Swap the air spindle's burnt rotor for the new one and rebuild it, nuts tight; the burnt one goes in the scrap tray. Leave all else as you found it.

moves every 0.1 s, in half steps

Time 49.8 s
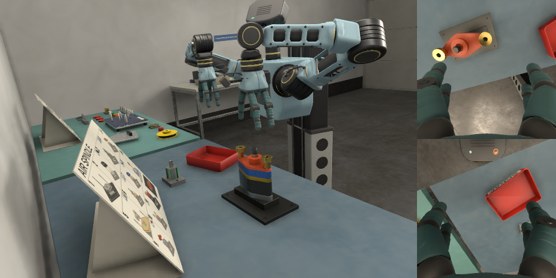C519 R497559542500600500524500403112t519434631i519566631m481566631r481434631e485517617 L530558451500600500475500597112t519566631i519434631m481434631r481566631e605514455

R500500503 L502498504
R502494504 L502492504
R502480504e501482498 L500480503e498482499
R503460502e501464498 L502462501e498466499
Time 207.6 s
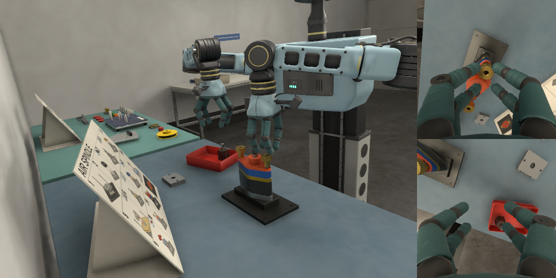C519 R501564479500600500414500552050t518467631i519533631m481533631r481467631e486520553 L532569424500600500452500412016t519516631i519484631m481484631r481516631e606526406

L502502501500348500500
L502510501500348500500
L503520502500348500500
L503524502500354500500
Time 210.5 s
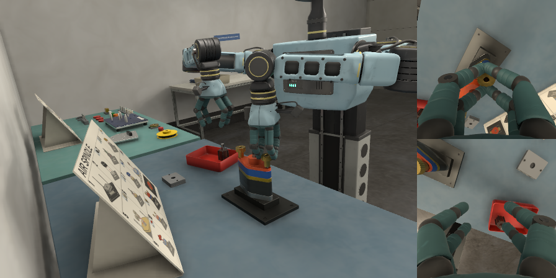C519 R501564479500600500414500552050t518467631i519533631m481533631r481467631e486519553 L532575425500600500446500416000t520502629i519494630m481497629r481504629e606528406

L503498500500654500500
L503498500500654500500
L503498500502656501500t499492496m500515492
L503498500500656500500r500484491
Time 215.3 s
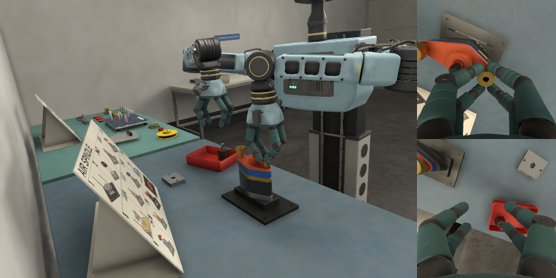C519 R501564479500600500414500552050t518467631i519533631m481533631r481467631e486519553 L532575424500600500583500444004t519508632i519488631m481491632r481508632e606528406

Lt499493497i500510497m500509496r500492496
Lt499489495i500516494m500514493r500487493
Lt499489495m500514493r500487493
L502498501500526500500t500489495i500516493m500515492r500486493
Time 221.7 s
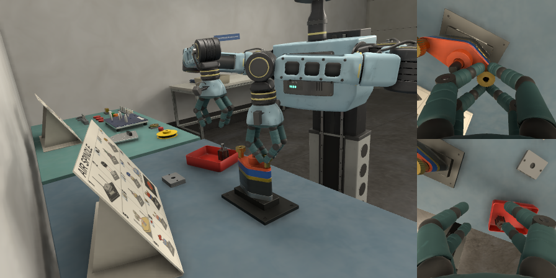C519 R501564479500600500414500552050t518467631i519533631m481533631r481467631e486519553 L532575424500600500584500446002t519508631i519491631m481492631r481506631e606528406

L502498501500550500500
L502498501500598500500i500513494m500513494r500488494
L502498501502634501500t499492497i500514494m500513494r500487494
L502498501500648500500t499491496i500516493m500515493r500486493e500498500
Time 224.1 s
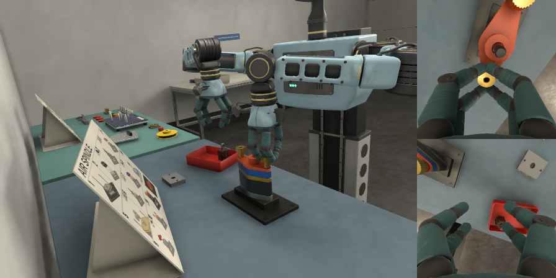C519 R501564479500600500414500552050t518467631i519533631m481533631r481467631e486519553 L532576425500600500570500572000t519505630i519493630m481495630r481506630e606530406

L502498501500656500500
L502498501500646500500i500517491r500483491
L502498501500604500500t499495497i500512494m500511494r500488494
L502498501500546500500t499503500i500501499m500500499r500500499
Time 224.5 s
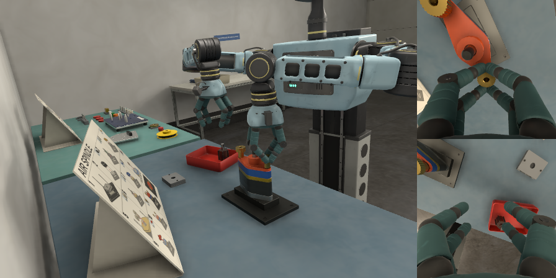C519 R501564479500600500414500552050t518467631i519533631m481533631r481467631e486519553 L532576425500600500600500505000t519505630i519493630m481495630r481506630e606530406

L502498501500468500500t499509501i500493501m500492501r500508501
Re501500498 L502498501500406500500t499510501i500492501m500490501r500509501e497494500
L502498501500368500500t499509501i500491501m500490501r500509501
L502498501500352500500i500495500
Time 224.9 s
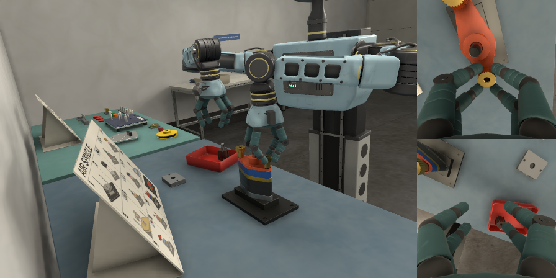C519 R501564479500600500414500552050t518467631i519533631m481533631r481467631e486518553 L532576425500600500597500524011t518514631i519487631m481488631r481513631e606529406

L502498501500348500500t500501500i500499500m500499500r500501500
L502498501500346500500t500499500
L502500501500346500500
L503500502500346500500
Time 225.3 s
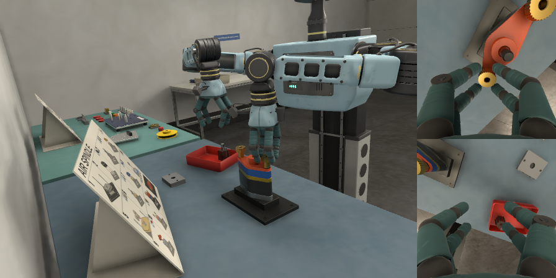C519 R501564479500600500414500552050t518467631i519533631m481533631r481467631e486518553 L532575425500600500533500594015t518516631i519485631m481485631r481515631e606529406

L503500502500346500500
L502498501498346499500
L502498501498346499500e496496502
L502498501498346499500
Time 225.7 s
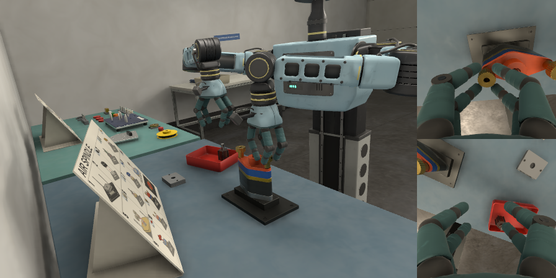C519 R501564479500600500414500552050t518467631i519533631m481533631r481467631e486518553 L532576425500600501457500590015t518515631i519485631m481485631r481515631e606529406

L502498501499346502500
L502498501499346502500
L502500501500346500500
L503500502500346500500
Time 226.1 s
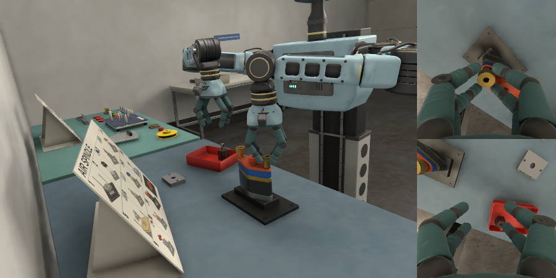C519 R501564479500600500414500552050t518467631i519533631m481533631r481467631e486518553 L532575424500600500401500513015t518515631i519485631m481485631r481515631e606529406

L503500502500346500500e496492502
L502498501498346499500
L502498501500346500500
L502498501500346500500
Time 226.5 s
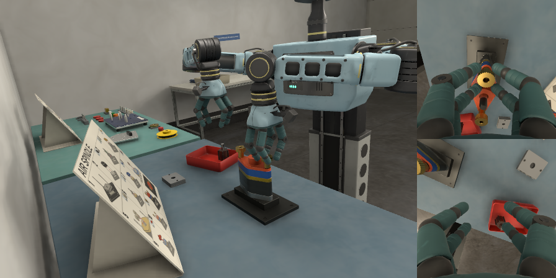C519 R501564479500600500414500552050t518467631i519533631m481533631r481467631e486518553 L532575424500600500428500431015t518515631i519485631m481485631r481515631e606528406

L502498501500348500500
L502500501500348500500
L502500501500346500500
L502500501500346500500t500495500i500505500m500505500r500495500
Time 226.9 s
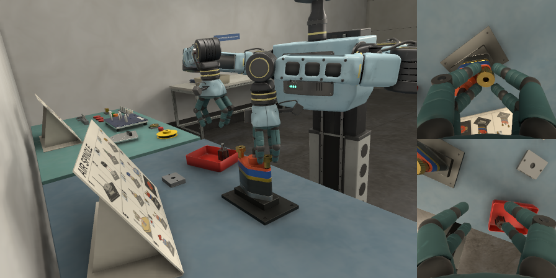C519 R501564479500600500414500552050t518467631i519533631m481533631r481467631e486518553 L532576424500600500508500400015t518515631i519485631m481485631r481515631e606528406

L502498501500346500500
L502498501500354500500t500495500i500506500m500505500r500495500
L502498501500396500500t500495500i500506500m500505500r500495500
L502498501500442500500t501500500i500500499m500505500r500495500
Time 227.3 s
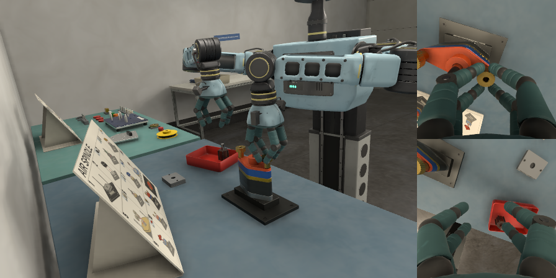C519 R501564479500600500414500552050t518467631i519533631m481533631r481467631e486518553 L532575424500600500574500433005t518511631i519490631m481489631r481510631e606529406

Li500498500m500500499r500495500
Lt500495498i500506497m500506497r500495497
Lt500490496i500514495m500513494r500489494
Lt500489495i500517493m500516493r500486492
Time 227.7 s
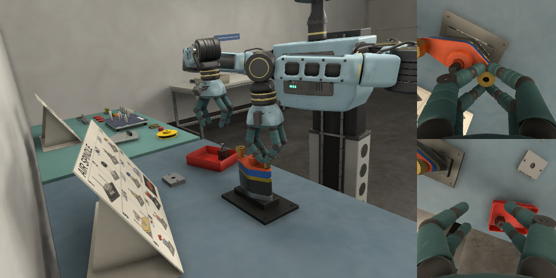C519 R501564479500600500414500552050t518467631i519533631m481533631r481467631e486519553 L532576425500600500584500446000t519507630i519492631m481492630r481506631e606529406

L502498501500528500500t500489495i500518491m500517492r500484492
L502498501500576500500t499489495i500519490m500517491r500483491
L502498501500618500500
L502498501500642500500t499491496i500517491m500515492r500485492e503496500
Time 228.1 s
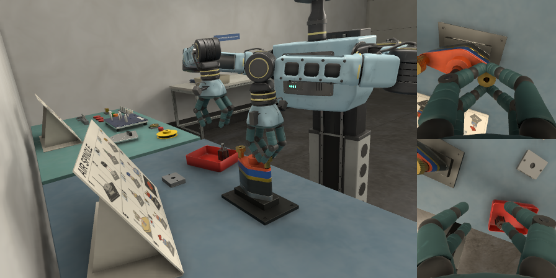C519 R501564479500600500414500552050t518467631i519533631m481533631r481467631e486518553 L532576425500600500561500421000t519505630i519493631m481494630r481506630e606529406

Re499508494 L502498501500650500500t499490495i500519490m500516491r500483491
L503498500500654500500
L503498500500656500500
L503498500500656500500
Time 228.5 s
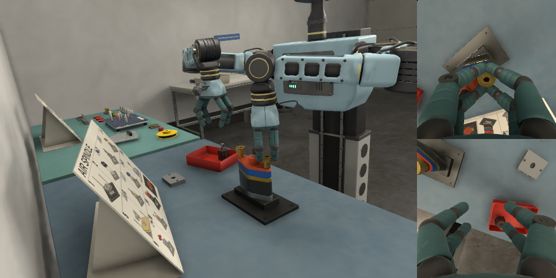C519 R501564479500600500414500552050t518467631i519533631m481533631r481467631e486519553 L532576425500600500478500402000t519505630i519493631m481494630r481506630e606529406

L502498501500654500500
L502498501500654500500
L502498501500654500500
L503498500500656500500
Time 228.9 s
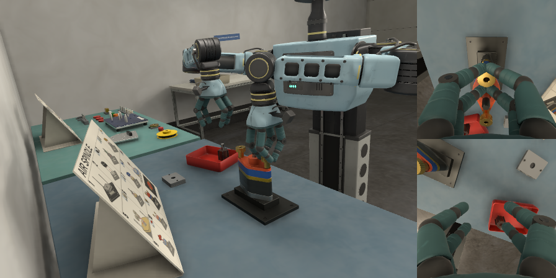C519 R501564479500600500414500552050t518467631i519533631m481533631r481467631e486519553 L532576425500600500416500446000t519505630i519494631m481494630r481506630e606529406

L503498500500656500500
L503498500502656501500
L502498501502654501500e499494502
L502498501500654500500
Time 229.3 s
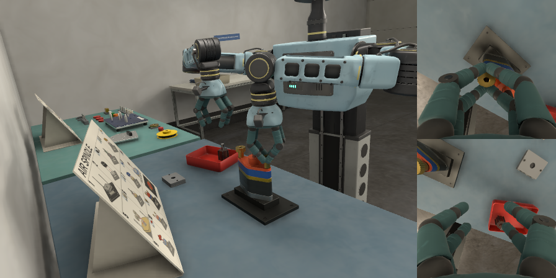C519 R501564479500600500414500552050t518467631i519533631m481533631r481467631e486519553 L532576425500600500410500543000t519505630i519494630m481494630r481506630e606529406

L502498501500654500500
L502498501500656500500
L502498501502656501500
L502498501502656501500
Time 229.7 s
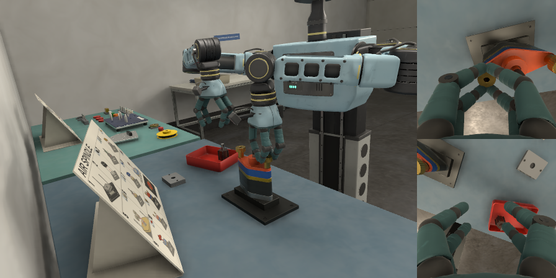C519 R501564479500600500414500552050t518467631i519533631m481533631r481467631e486520553 L532576425500600500477500597000t519505630i519494630m481494630r481506630e606529406

L502498501502654501500
L502498501500654500500
L502498501500654500500
L502498501500656500500
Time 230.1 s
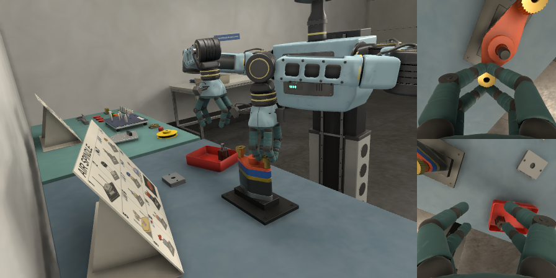C519 R501564479500600500414500552050t518467631i519533631m481533631r481467631e486520553 L532576425500600500562500579000t519505630i519494630m481494630r481506630e606530406

L502498501500656500500
L502498501500656500500e496494502
L502498501500626500500t499492496i500516492m500514493r500485492
L502498501500576500500t499499498i500507496m500505496r500494496
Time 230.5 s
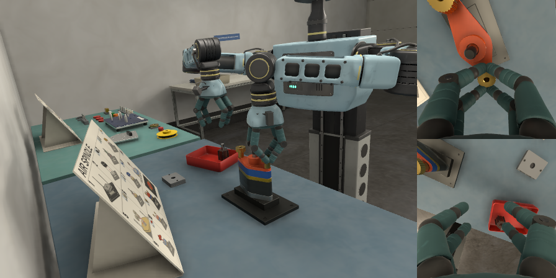C519 R501564479500600500414500552050t518467631i519533631m481533631r481467631e486519553 L532576425500600500599500512000t519505630i519494630m481494630r481506630e606529406

L502498501500506500500t499506501i500496500m500495500r500505500
L502498501500436500500t500509502i500492501m500491501r500508501
L503498500500386500500t500508502i500491501m500491502r500509501
L503498500500360500500t500507501i500491501m500492502r500508501
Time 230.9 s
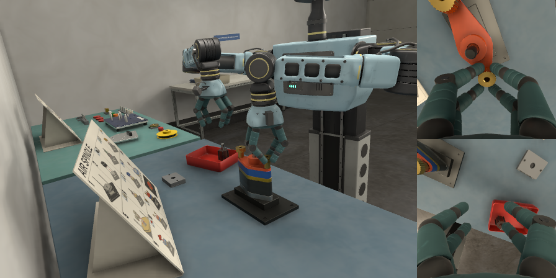C519 R501564479500600500414500552050t518467631i519533631m481533631r481467631e486519553 L532576425500600500597500522010t519514631i519488631m481487631r481512631e606529406

L502500501500352500500t500502500i500496500m500497501r500504501
L502500501500350500500i500499500m500499500r500501500
L502500501500348500500t500498500i500501500m500501500r500499500
L503498502500348500500
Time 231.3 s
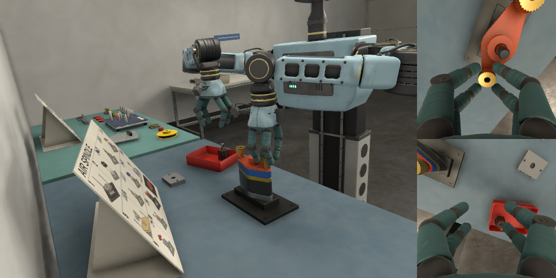C519 R501564479500600500414500552050t518467631i519533631m481533631r481467631e486519553 L532576424500600500546500589016t519516631i519484631m481484631r481516631e606530406

L503498502500348500500i500501500
L500498503498348499500e499496502
L502500501498348499500
L502500501498348499500
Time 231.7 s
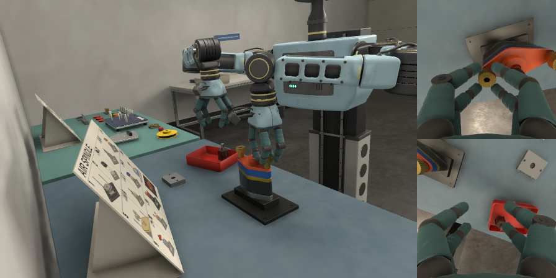C519 R501564479500600500414500552050t518467631i519533631m481533631r481467631e486519553 L532576424500600500461500592014t519514631i519485631m481485631r481515631e606529406

L502500501499348502500t500494500i500505500m500506500r500495500
L502502501499348502500
L502502501500374500500t500494500i500505500m500506500r500495500
L502502501500422500500t500494500i500505500m500501500r500501500
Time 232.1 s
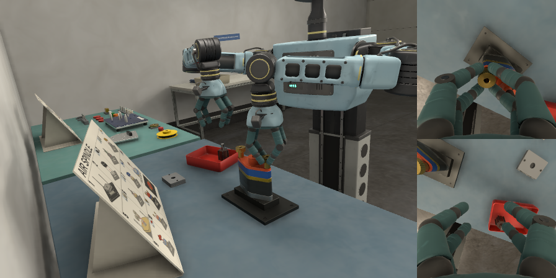C519 R501564479500600500414500552050t518467631i519533631m481533631r481467631e486519553 L532576424500600500405500531004t519509632i519489631m481489632r481511631e606530406

L502500501500464500500i500505500r500502500
Li500505500
Lt500495497i500506497m500509496r500492497
Lt500492495i500511494m500515494r500487495
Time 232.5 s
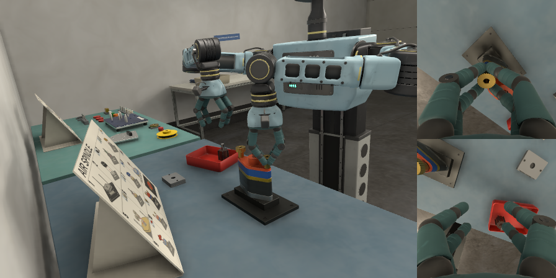C519 R501564479500600500414500552050t518467631i519533631m481533631r481467631e486519553 L532576424500600500401500516000t519506632i519492632m481489632r481511631e606530406

L502500501500506500500t500488493i500517490m500520490r500481491
L502498501500540500500t499481489i500527482m500529482r500472483
L502498501500580500500t499473481i500537469m500538469r500463471
Re501500498 L502498501500610500500t499471478i500541463m500540464r500460466e497492500
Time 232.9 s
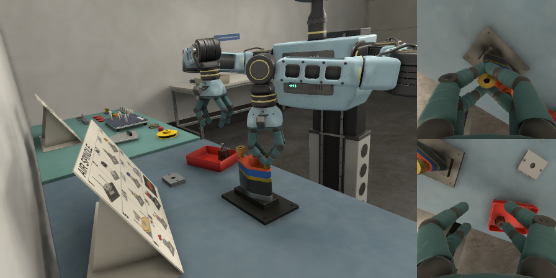C519 R501564479500600500414500552050t518467631i519533631m481533631r481467631e486519553 L532577425500600500406500534000t519504630i519494630m481497629r481504628e606530406

L500496500500622500500t499469475i500543457m500540460r500461462
L500496500500626500500
L500496500500626500500
L500496500502618501500
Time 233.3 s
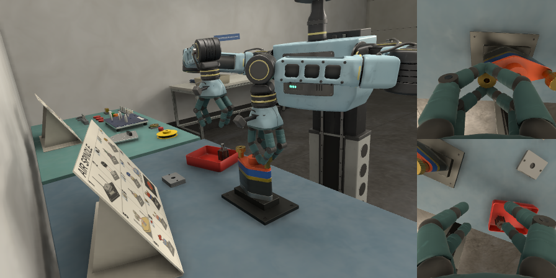C519 R501564479500600500414500552050t518467631i519533631m481533631r481467631e486519553 L532577425501600500451500587000t520503629i519494630m481497629r481503628e606529406

L499496502502610501500
L500496503502604501500r500462463
L500496503499602502500
L500496503499600502500m500540459
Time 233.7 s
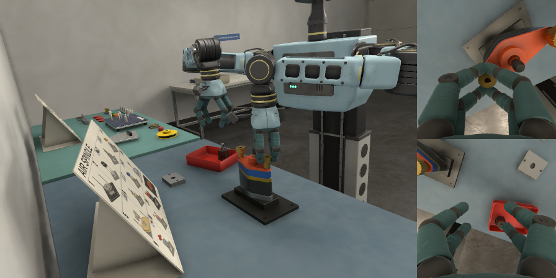C519 R501564479500600500414500552050t518467631i519533631m481533631r481467631e486519553 L532577424500600500511500599000t520502629i519494630m481497629r481503628e606530406

L500498503500600500500t499472479i500542461m500539463r500463466
L500498503500598500500t499476484i500537470m500534471r500468474
L502498504500598500500t499476483i500538468m500535470r500466472
L502498504500600500500t499474480i500542462m500538464r500463467
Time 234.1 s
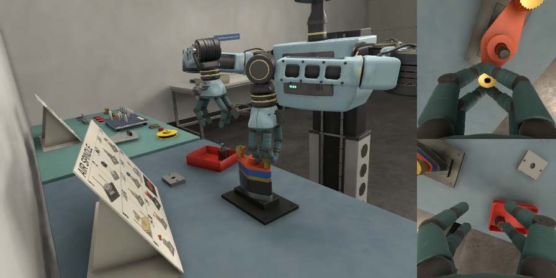C519 R501564479500600500414500552050t518467631i519533631m481533631r481467631e486519553 L532577424500600500563500578000t520499627i519493630m481497629r481505629e606530406

L500498503500600500500t498474479i500544457m500540459r500459461
L500498503501600498500t498476480
L503498502501596498500t498476481i500545456
L503498502500578500500
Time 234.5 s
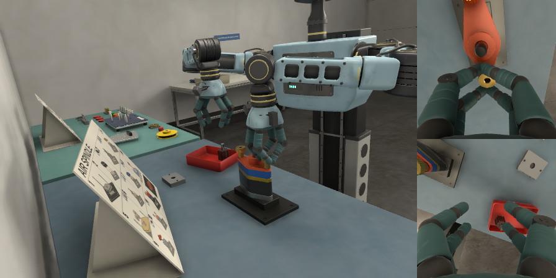C519 R501564479500600500414500552050t518467631i519533631m481533631r481467631e486519553 L532576424500600500595500532000t520497626i519492631m481497629r481506629e606530406

L502498501500482500500
Li500546455
L503500502
hold
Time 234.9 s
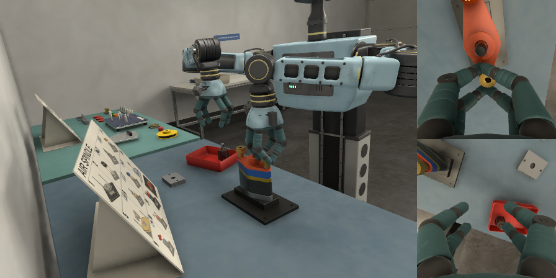C519 R501564479500600500414500552050t518467631i519533631m481533631r481467631e486519553 L532576424500600500593500537000t520498626i519491632m481497629r481504628e606530406

Lr500461462
Lt498477482i500545457m500539461r500462464
Lt499488492i500534474m500529478r500473480
Lt499506501i500510493m500505496r500496497
Lt499517504i500494499m500489501r500511502
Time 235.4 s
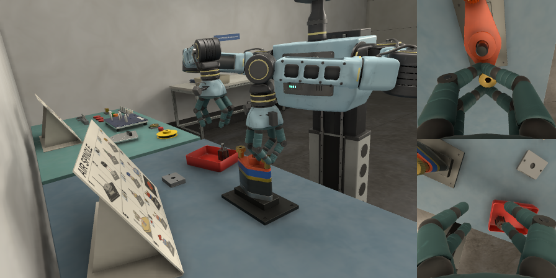C519 R501564479500600500414500552050t518467631i519533631m481533631r481467631e486519553 L532576424500600500592500538000t520499626i519491632m481495630r481504628e606530406

Lt499516505i500493500r500512503
Lt499516505m500492501r500512503
Lt499516505r500512503
Lt499518505r500513503
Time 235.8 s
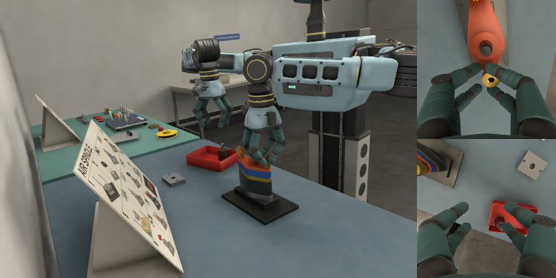C519 R501564479500600500414500552050t518467631i519533631m481533631r481467631e486519553 L531576424500600500592500539004t520505627i519485631m481485631r481509629e605530406

Lt498520506r500514504
Lt498521506r500515504
L514496508t498523506r500516504
L516478509t498524506r500516504
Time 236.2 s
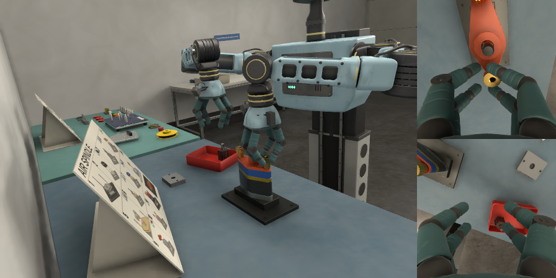C519 R500564479500600500414500552050t518467631i519533631m481533631r481467631e486519554 L530576424500600500592500539007t520507628i519484631m481485631r481511629e605530406

L520456503500498500500t497533505i500493500m500492501r500525503
L529432484499492502500t497534499i500483500m500482501r500536500
L537430453500486500500t500509498r500515499
L553452422501480498500t501495498r500502498
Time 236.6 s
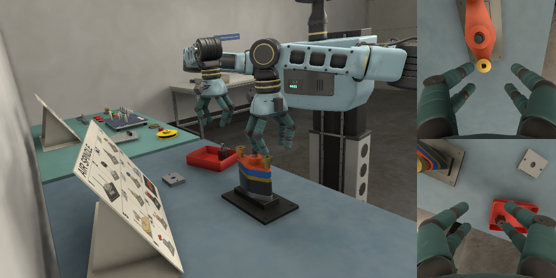C519 R502564479500600500414500551050t518467631i519533631m481533631r481467631e486519553 L534568423499600500591501541053t517544632i519475632m481474632r481538632e608527405

L569476399501474498500t501489499m500495499r500493499
L582492392498470499500
L584496396498472499500t500497500
L569498417498476499500
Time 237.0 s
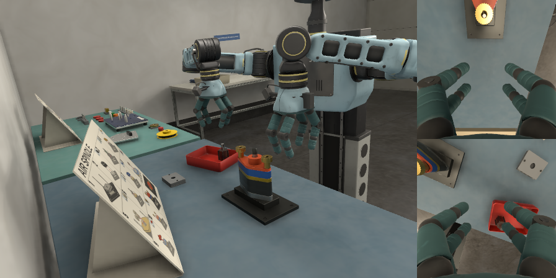C519 R501564479500600500414500552050t518467631i519533631m481533631r481467631e486519553 L547564404500600500583500555050t518534631i519467631m481467631r481534631e622527402

L549498440498484499500
L527500467498490499500
hold
hold
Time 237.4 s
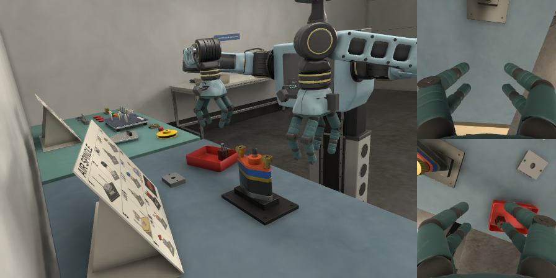C519 R501564479500600500414500552050t518467631i519533631m481533631r481467631e486519553 L553564396500600500579500562050t518533631i519467631m481467631r481534631e627527402

hold
hold
L502498501
hold
